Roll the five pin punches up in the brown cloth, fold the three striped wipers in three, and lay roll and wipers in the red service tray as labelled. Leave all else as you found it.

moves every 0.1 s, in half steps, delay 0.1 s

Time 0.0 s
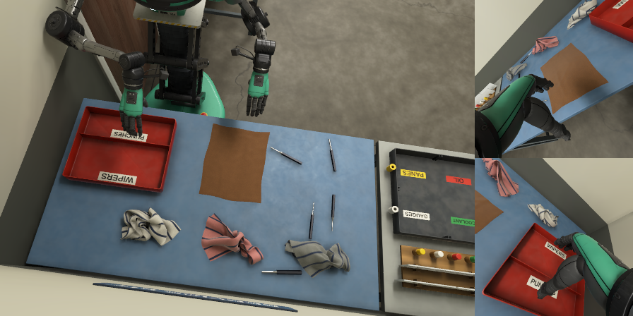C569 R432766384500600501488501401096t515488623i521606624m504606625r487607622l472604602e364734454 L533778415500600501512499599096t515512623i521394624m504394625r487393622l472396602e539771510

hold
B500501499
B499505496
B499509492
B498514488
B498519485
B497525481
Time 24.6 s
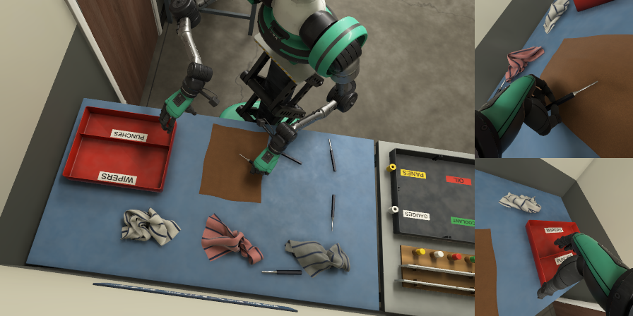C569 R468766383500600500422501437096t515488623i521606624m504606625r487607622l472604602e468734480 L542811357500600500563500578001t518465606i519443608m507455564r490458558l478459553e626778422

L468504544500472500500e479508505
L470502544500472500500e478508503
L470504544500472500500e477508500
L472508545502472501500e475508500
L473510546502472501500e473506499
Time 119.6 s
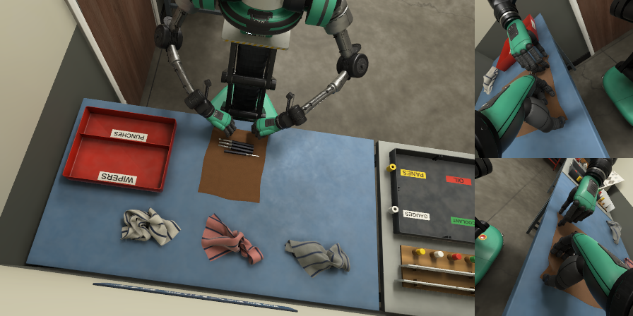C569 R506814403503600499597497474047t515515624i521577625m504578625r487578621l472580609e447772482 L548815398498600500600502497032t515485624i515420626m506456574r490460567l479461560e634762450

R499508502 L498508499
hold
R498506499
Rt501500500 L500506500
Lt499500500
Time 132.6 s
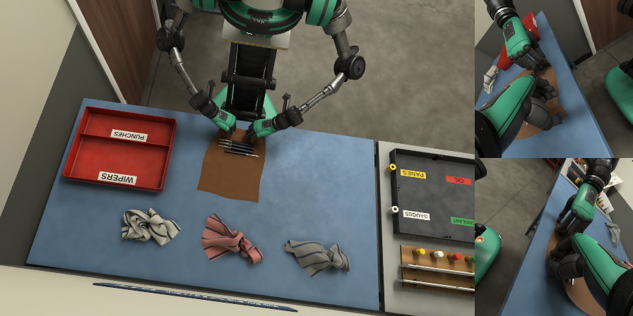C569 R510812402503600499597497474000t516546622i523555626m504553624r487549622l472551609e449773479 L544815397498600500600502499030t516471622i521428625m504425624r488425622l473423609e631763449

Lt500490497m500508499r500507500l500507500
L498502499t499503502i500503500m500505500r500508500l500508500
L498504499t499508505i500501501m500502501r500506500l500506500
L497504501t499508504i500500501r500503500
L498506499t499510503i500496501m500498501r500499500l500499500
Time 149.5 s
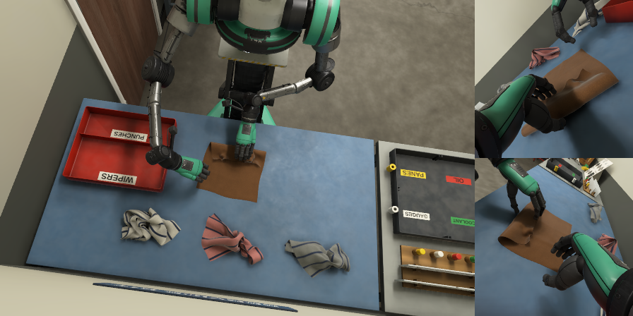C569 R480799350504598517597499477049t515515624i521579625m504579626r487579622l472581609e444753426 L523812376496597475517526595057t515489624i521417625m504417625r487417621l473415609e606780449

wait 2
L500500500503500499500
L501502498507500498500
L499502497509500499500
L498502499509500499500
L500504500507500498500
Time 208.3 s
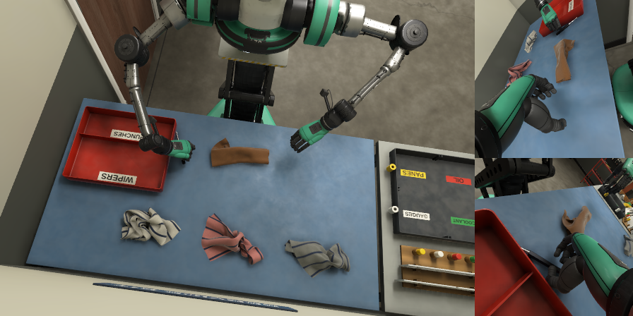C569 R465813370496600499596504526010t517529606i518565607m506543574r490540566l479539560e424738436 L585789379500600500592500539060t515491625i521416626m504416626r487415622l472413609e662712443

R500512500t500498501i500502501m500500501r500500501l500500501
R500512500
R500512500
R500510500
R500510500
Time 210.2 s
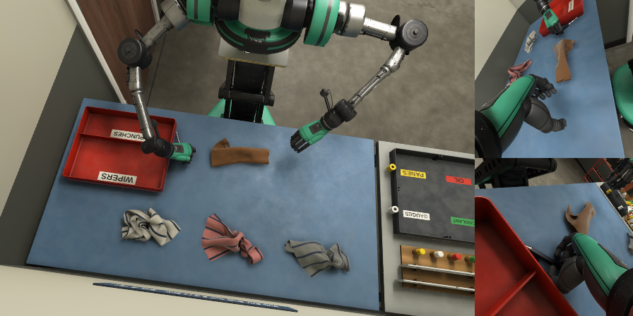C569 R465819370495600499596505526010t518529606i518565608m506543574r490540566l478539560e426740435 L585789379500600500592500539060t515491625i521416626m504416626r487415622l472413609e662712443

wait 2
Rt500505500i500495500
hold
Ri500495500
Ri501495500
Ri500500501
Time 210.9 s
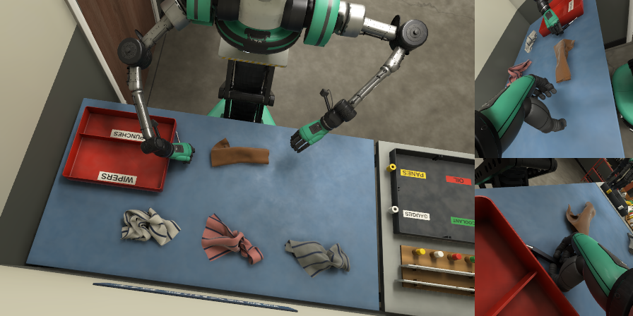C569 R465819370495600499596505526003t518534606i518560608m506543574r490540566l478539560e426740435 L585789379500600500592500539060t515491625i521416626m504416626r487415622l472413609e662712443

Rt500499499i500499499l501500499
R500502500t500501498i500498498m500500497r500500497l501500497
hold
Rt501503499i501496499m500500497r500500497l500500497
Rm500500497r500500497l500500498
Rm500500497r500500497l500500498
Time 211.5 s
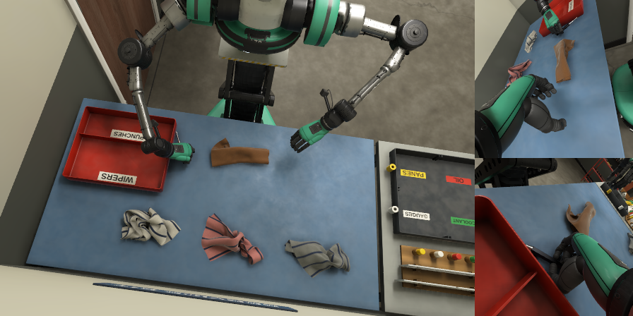C569 R465819370495600499596505526002t518534606i519558607m506544571r490540562l479539556e426740435 L585789379500600500592500539060t515491625i521416626m504416626r487415622l472413609e662712443

R498502499t500503499m500500497r500500497l501501498
Ri500496499m500500497r500501498l500501498
Rm500500497l500501498
hold
R500502500m500501498r499501499l500501499
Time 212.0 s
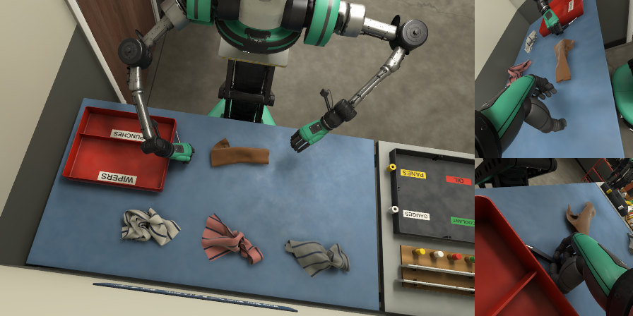C569 R465819370495600499596505526001t518534606i518557607m506544565r491541559l479541553e426740435 L585789379500600500592500539060t515491625i521416626m504416626r487415622l472413609e662712443

hold
hold
Rr500501499
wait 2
R500498500t500503499m500500501
R500494500m500500502r500500501l500499501
R501488498500504500500
R503486497500508500500t501504498i501496498
R507488492498516499500t501505498i501495498
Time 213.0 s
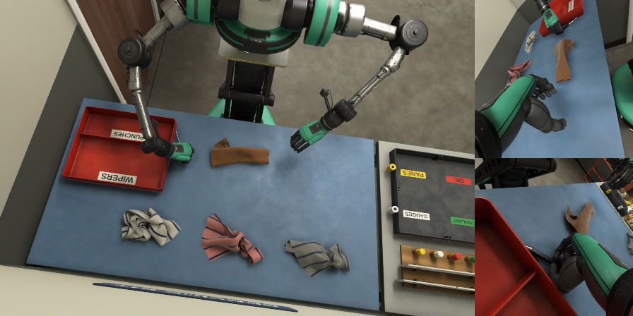C569 R465818369495600499597505524002t518534606i518557608m506545566r490542558l478541553e425740435 L585790379500600500592500539060t515491625i521416626m504416626r487415622l472413609e662712443

R509492486498524499500t500506498i501495497
R508494482500528500500i501494497m500500499r500500499l501501499
R506496483500528500500t500507497i501493496m500500498r500501498
R503498486500528500500
R500498489500528500500
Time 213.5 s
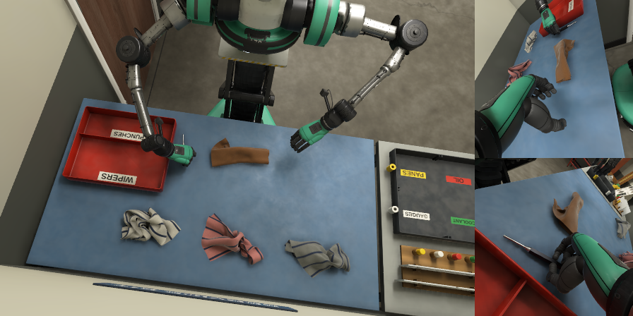C569 R467816366495600500600505503001t518535606i518557608m507545565r490543557l479541552e424740437 L585789379500600500592500539060t515491625i521416626m504416626r487415622l472413609e662712443

R498498489500528500500m500500499r500500499l500500499
R499498491498528499500
R499498491498528499500
R496498492500528500500
R498500493500526500500
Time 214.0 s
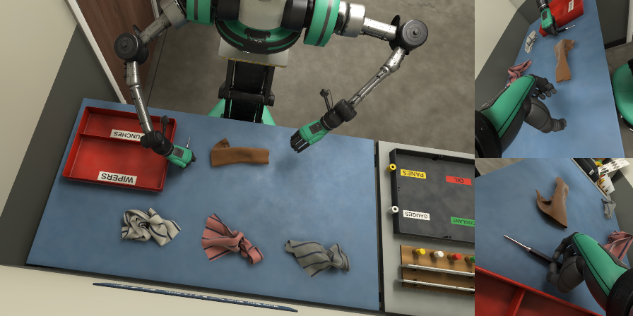C569 R467816363495600501598505480001t518535606i518557608m507545563r490543556l478542551e422739439 L585789379500600500592500539060t515491625i521416626m504416626r487415622l472413609e662712443

R498500493500526500500e490490509
R498498493500528500500
R496498492500528500500
R499500496500528500500
R497500497500528500500
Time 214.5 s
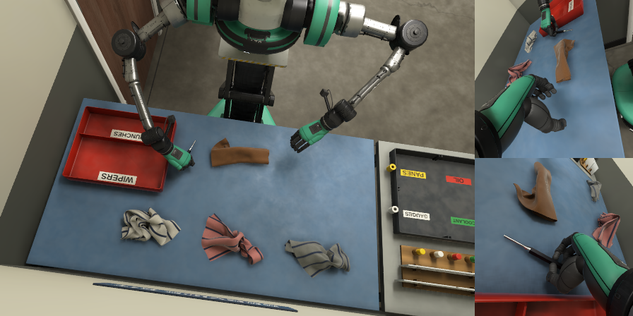C569 R466816361496600502590505457001t518535606i518557608m507545563r490543556l478541551e420738442 L585789379500600500592500539060t515491625i521416626m504416626r487415622l472413609e662712443

R499498497498528499500
R497498497498528499500
R497498497500528500500
R499500497500528500500
R499500497500528500500
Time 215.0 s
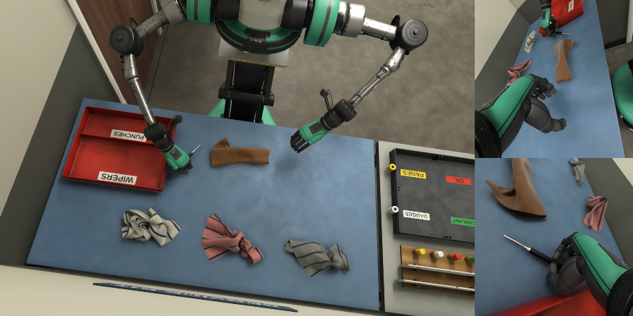C569 R466816360496600503574505433001t518535606i518557608m507545563r490543556l478541551e418736445 L585789379500600500592500539060t515491625i521416626m504416626r487415622l472413609e662712443

R496500499500528500500
R496498499500528500500
R496500499500528500500
R497500497500528500500
R497500497500528500500
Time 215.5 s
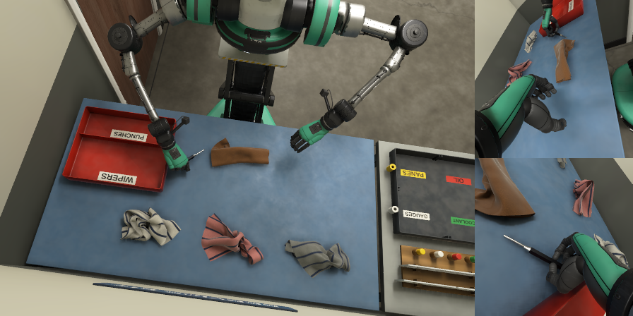C569 R465816360497600504558505418001t518535606i518557608m507545563r490543556l478541551e417736447 L585789379500600500592500539060t515491625i521416626m504416626r487415622l472413609e662712443

R498500499500526500500
R497500501500524500500
R497500501500520500500
R498498499500514500500
hold
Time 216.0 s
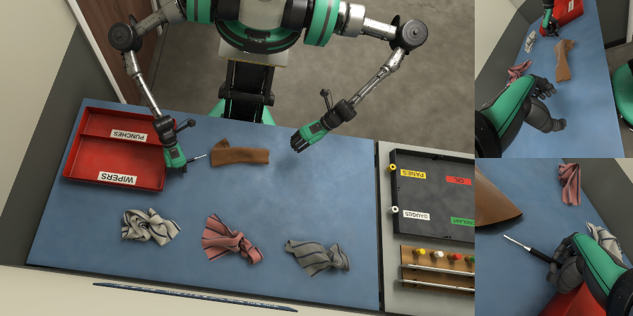C569 R464817360498600505538505408001t518535606i518557608m507545563r490543556l478541551e417737448 L585789379500600500592500539060t515491625i521416626m504416626r487415622l472413609e662712443

hold
hold
R501500503t501508497i502491495
R503500503501502498500t501508496i502491494m500501499
R507498505501504496500t501509496
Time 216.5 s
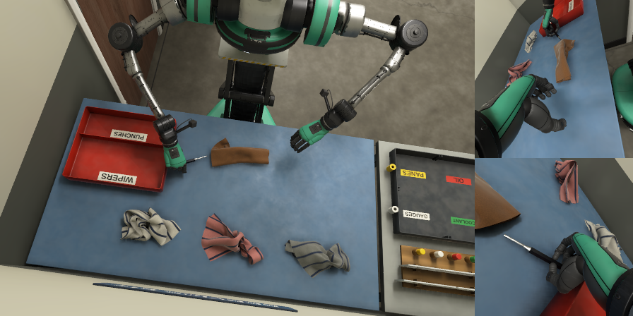C569 R464817360499600505535505407001t518535607i519557608m507545563r490543556l478541551e417737448 L585789379500600500592500539060t515491625i521416626m504416626r487415622l472413609e662712443

R511496504499504496500t500509496
R511498504499506496500
R511498506501506496500e501498498
R509498505501504496500e499494497
R506498502
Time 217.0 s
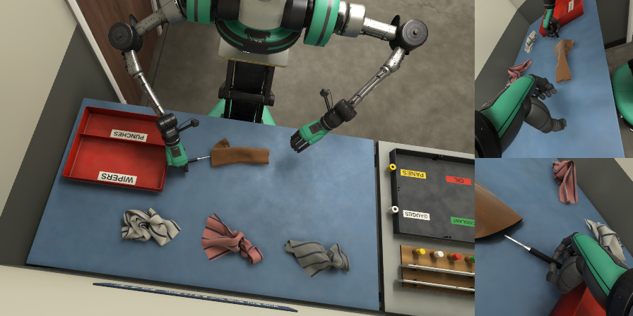C569 R467816361502600506531505405001t518535607i519557608m507546563r490543556l478541551e417737449 L585789379500600500592500539060t515491625i521416626m504416626r487415622l472413609e662712443

R502500501501502498500
R502498501
hold
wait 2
R499500502
R499502502499498502500
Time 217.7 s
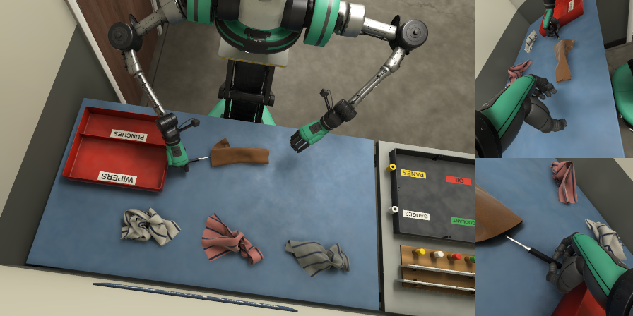C569 R468816361504600506530504405001t518535607i519557608m507546562r490543556l478541551e417737449 L585789379500600500592500539060t515491625i521416626m504416626r487415622l472413609e662712443

R500506500499498504500
R500508500499500504500
R500508500499500504500
R500508500498500506500
R500506500
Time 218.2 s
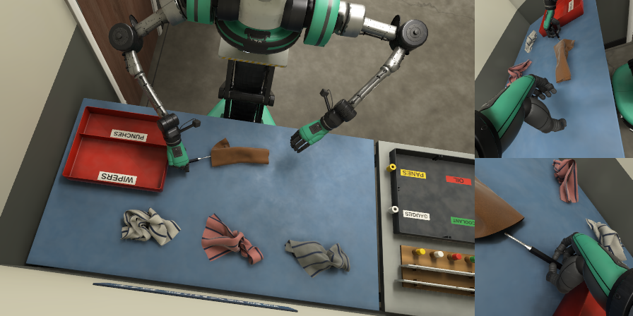C569 R467818361501600505531504405001t518535607i519557608m507546562r490543556l478541551e417737448 L585789379500600500592500539060t515491625i521416626m504416626r487415622l472413609e662712443

R502504501
R502502501501500503500
hold
hold
R500502500
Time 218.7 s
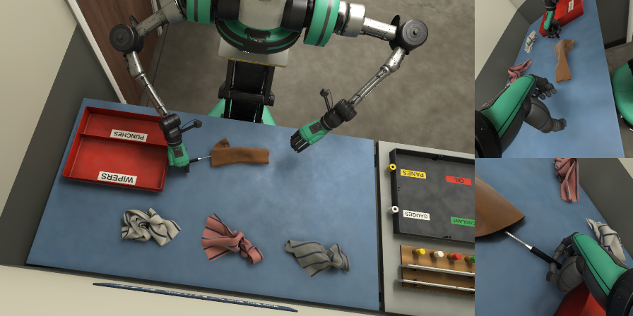C569 R467819361498600505531505405002t518534607i519557608m507546562r490543556l478541551e417738448 L585789379500600500592500539060t515491625i521416626m504416626r487415622l472413609e661712443

R500504500t500506497i501493496
R502504501t500502499i500497499
R504504499498500499500t500499500i500501500
R506504500t500499500i500502500
R510504501t500498500i500503500
R513504505t501497501i500503500
R515502505t500495501i499506500m500499502r500499501l500499501
R517500506t500496500i499506500m500498506r500499504l500499504
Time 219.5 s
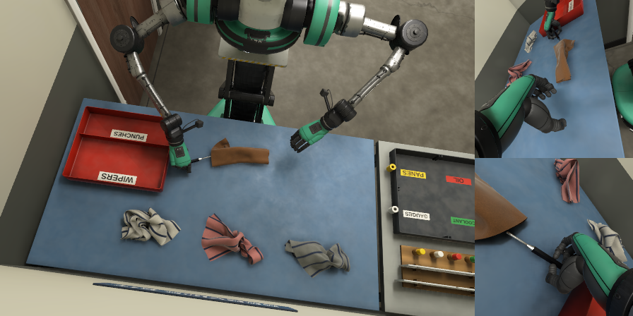C569 R470819362499600504531504405006t518531607i519560607m507545563r490543556l478541551e418739448 L585790379500600500592500539060t515491625i521416626m504416626r487415622l472413609e662712443

R518498508t500499500i499506501m500498507l500499503
R513498507m500499507r500499507l501499506
Rt500501500m500500505r500499505
Rm500500504r500499504
Ri500499500
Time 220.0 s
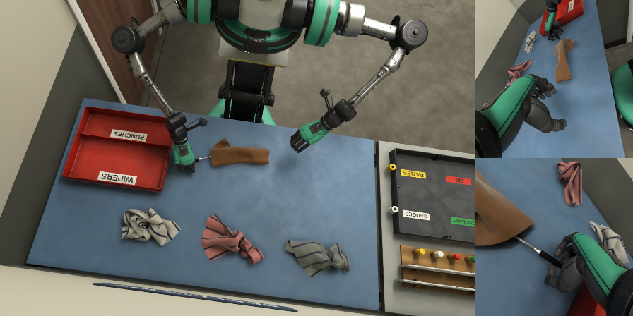C569 R473819363499600504531504405010t518529607i517566608m507543572r490541564l479539558e418740448 L585789379500600500592500539060t515491625i521416626m504416626r487415622l472413609e662712443

Rr500500501l500500501
hold
R500502500i500499500
Ri500499500
R500504500i500499500
Ri500499500
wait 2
Rt499505500i500496501
hold
Ri501496500
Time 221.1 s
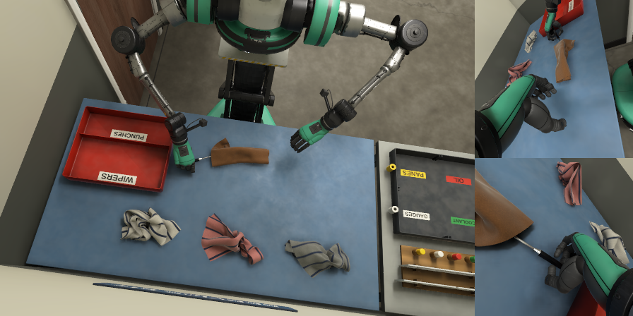C569 R473819362499600504531504405006t517532607i518563608m507543574r490540566l479539559e418740448 L585789379500600500592500539060t515491625i521416626m504416626r487415622l472413609e662712443

Rt500497499i500495500
R499502502
Rt500499499i500499500
Rt501504499i501499499m500500497r500500497l500500498
Rt501505499i501498499
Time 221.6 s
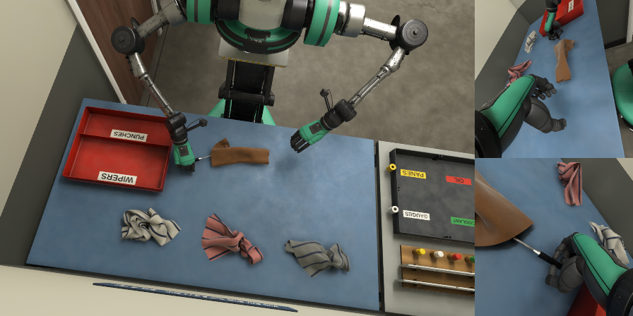C569 R473819363499600504531504405005t517531606i518558608m507543574r490540566l479539559e418740448 L585789379500600500592500539060t515491625i521416626m504416626r487415622l472413609e662712443

Rm500500497r500500497l501500497
R500502500t500503499i500497499m500500497r500500497
Rm500500497l501501498
Rt500503499m500500497r500500497l500500498
Rm500500497l500500498
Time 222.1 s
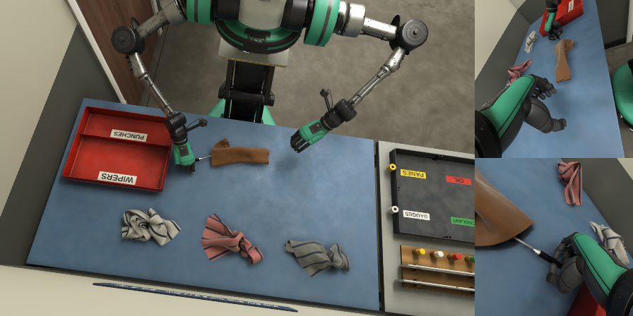C569 R473819363499600504531504405002t518534606i519558607m507543568r490540561l479540555e418740448 L585789379500600500592500539060t515491625i521416626m504416626r487415622l472413609e662712443

Rr500501498l500500498
hold
Rm500501498r499501499l500501499
hold
R497500501i500497499m500501500
R497498501501500498500m500500502
R497496501501502496500r500500501l500500501
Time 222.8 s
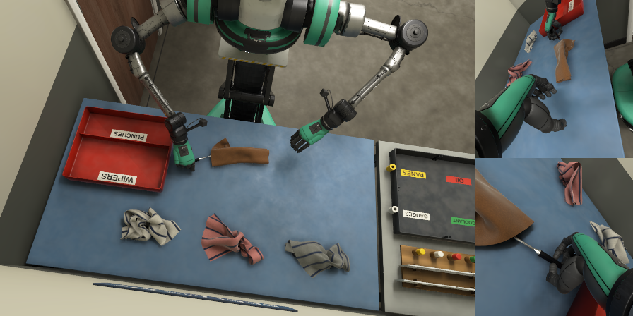C569 R473819363499600504531504405002t518534606i518558607m507544565r490541558l478541553e418740448 L585789379500600500592500539060t515491625i521416626m504416626r487415622l472413609e662712443

R497494501502502494500m500500502
R501492503502504494500t500503499i501496499
R505494504501504498500r500500501
R511496504500506500500t500504498i501495498
R515498505500506500500t501505498i501495497m500500499r500501500
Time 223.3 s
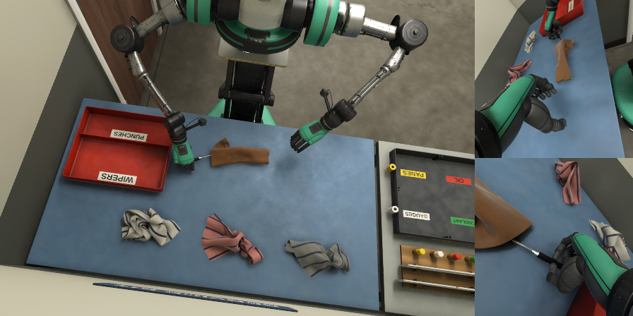C569 R473818364502600505528505404001t517534606i519557608m507544567r490541559l478541554e418739449 L585789379500600500592500539060t515491625i521416626m504416626r487415622l472413609e662712443

R514498507t501506498i501494497m500500498r500501499l501500499
R514498507501504498500t501507497r500501498
R514498507501506498500i501493496m500500498r500501498l500501498
R513498507501506498500m500501498r500501498
R511498506499506496500
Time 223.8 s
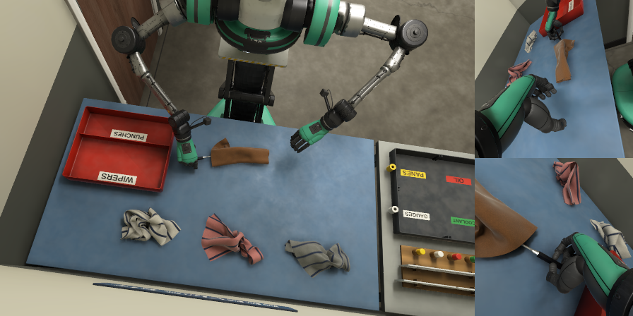C569 R477818365503600506523505403001t518535606i519557608m507544565r490543558l478541552e418741449 L585789379500600500592500539060t515491625i521416626m504416626r487415622l472413609e662712443

R513498505499504496500
R513498505501504496500
R511498504501504496500
R509498503501504496500
R508498503
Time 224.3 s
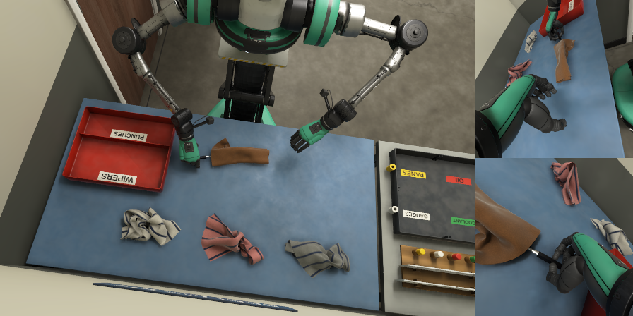C569 R480818367507600506520504402001t518535606i519557608m507545564r490543557l478542552e419742449 L585789379500600500592500539060t515491625i521416626m504416626r487415622l472413609e662712443

R506498502500502500500
hold
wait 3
R502498501
R506498502501502498500
R510496501
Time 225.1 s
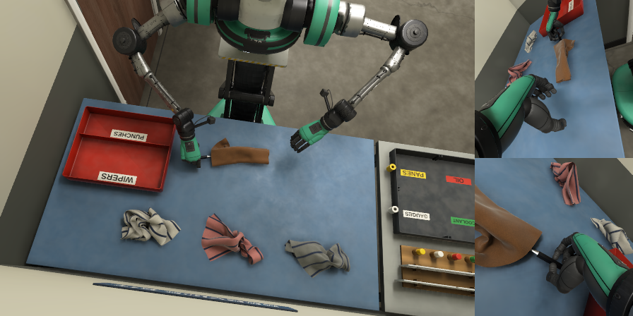C569 R481818367508600506518505402001t518535606i519557608m507545564r490543557l478542552e419742449 L585789379500600500592500539060t515491625i521416626m504416626r487415622l472413609e662712443

R512496502499502497500
R511496504498502499500
R511498504
R511498504501502498500
R509498503501504498500
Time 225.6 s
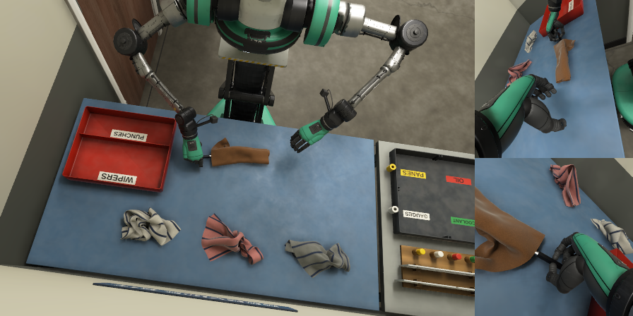C569 R484817367509599505517504401001t518535606i519557608m507545564r490543557l478542552e420743449 L585789379500600500592500539060t515491625i521416626m504416626r487415622l472413609e662712443

R509498503
R512496502498502499500
R512496502499502497500
R512498502501502498500
R512498502
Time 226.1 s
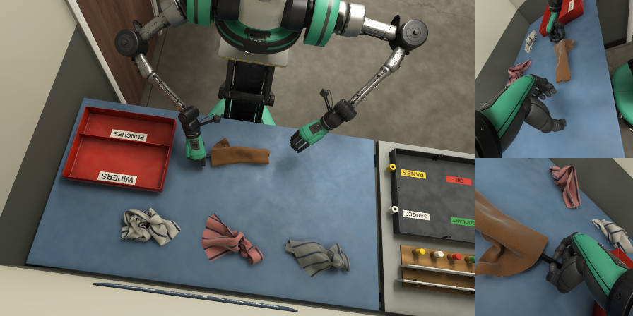C569 R487817368511599505514503401001t518535606i519557608m507545564r490543557l478542552e420745449 L585789379500600500592500539060t515491625i521416626m504416626r487415622l472413609e662712443

R512498502500502500500
R512498502
R511498504501502498500
R511498504501502498500
R512498502
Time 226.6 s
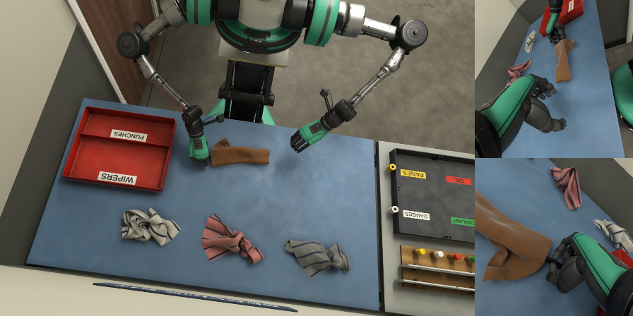C569 R490816369512599505512504401001t518535606i519557608m507545564r490543557l478542552e422746448 L585789379500600500592500539060t515491625i521416626m504416626r487415622l472413609e662712443

R510498501500502500500
R508498503
R504500501
hold
hold
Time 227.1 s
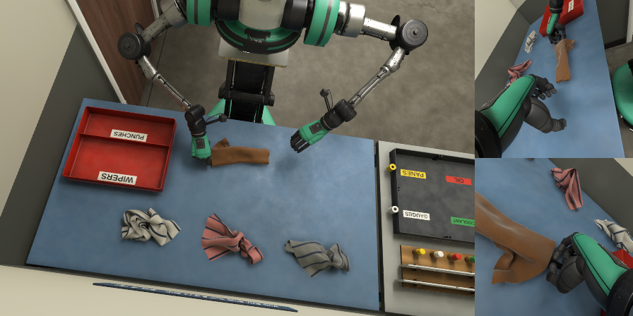C569 R492816369512599505511504401001t518535606i519557608m507545564r490543557l478542552e422747448 L585789379500600500592500539060t515491625i521416626m504416626r487415622l472413609e662712443

R500498500
Rt499507497i501492496m500500499r500500499l500500499
hold
hold
hold
R500500500499500502500
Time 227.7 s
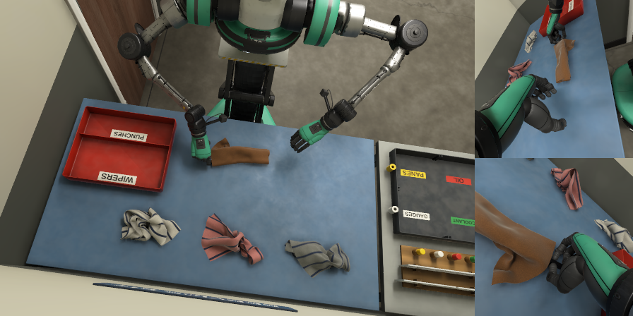C569 R492816369512599505511504401001t517535607i518557608m507545563r490543556l478542551e422747448 L585789379500600500592500539060t515491625i521416626m504416626r487415622l472413609e662712443

R500502500498500506500
R502504501499500508500
R502506501499500508500
R500504500499500508500
R499504502499500508500
